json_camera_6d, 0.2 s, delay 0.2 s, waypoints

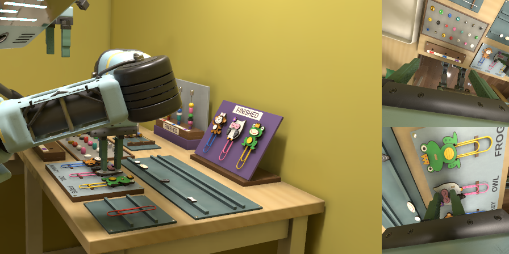R -187 87 1125, -5 98 21, -87 6 -49, 22. L -367 -209 1324, -5 98 20, 57 19 -80, 110. Base. Camera 346, 5 -98 -20
{"right": {"position": [-0.187, 0.087, 1.125], "rotation": [0.493, 0.208, -0.845, -0.869, 0.060, -0.492], "gripper": 0.022}, "left": {"position": [-0.367, -0.209, 1.324], "rotation": [0.820, -0.073, 0.567, 0.569, 0.195, -0.799], "gripper": 0.110}, "base": [0.000, 0.000, 0.000]}

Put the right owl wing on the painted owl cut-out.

{"right": {"position": [-0.187, 0.082, 1.124], "rotation": [0.493, 0.208, -0.845, -0.869, 0.060, -0.492], "gripper": 0.022}, "left": {"position": [-0.367, -0.209, 1.324], "rotation": [0.820, -0.073, 0.567, 0.569, 0.195, -0.799], "gripper": 0.110}, "base": [0.000, 0.000, 0.000]}
